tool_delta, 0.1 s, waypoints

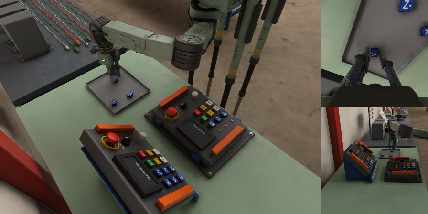R -241 675 752, 0 100 0, -34 0 -94, 27. Base. Camera 716, -3 77 63, 100 3 0

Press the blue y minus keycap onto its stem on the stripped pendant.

R500500512500500500500 B500500500
